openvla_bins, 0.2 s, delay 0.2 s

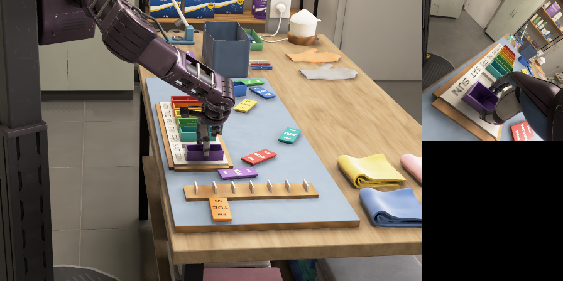R -16 18 1706, -5 91 41, -15 -41 90, 40, tips 13 13 105, 20 65 106, 5 65 105, -8 36 47, -18 35 43. Base. Camera 773, 5 -91 -41

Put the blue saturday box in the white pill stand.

129 121 126 128 128 128 137 128 128 128 128 128 128 128 128 128 128 128 132 128 127 131 128 128 128
